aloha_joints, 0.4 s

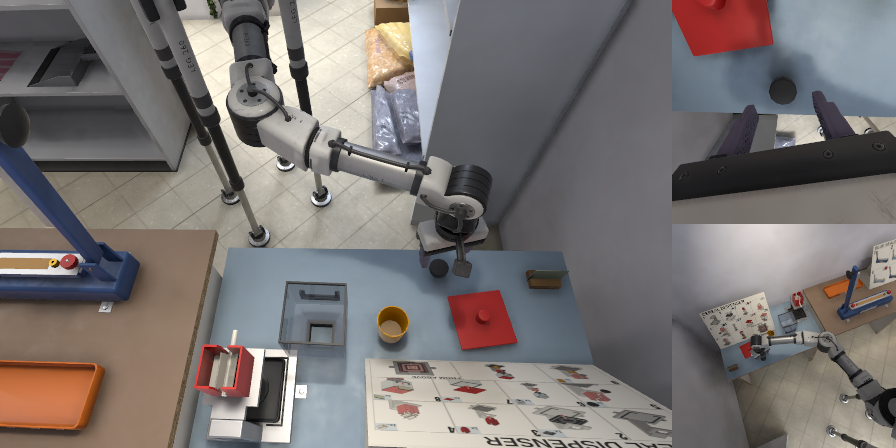R joints 35 86 -91 67 88 -86 -123, 880 -8 814, 1 2 -100, -43 -90 -3, 65. Torso joints 606. Base. Camera 1046 -357 1525, -43 28 -86, 61 79 -5
[0.604, 1.495, -1.595, 1.163, 1.528, -1.499, -2.139, 0.59, 0.606, 0.000, 0.000, 0.000]

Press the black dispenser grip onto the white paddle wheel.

[0.591, 1.444, -1.644, 1.134, 1.497, -1.435, -2.191, 0.59, 0.604, 0.000, 0.000, 0.000]
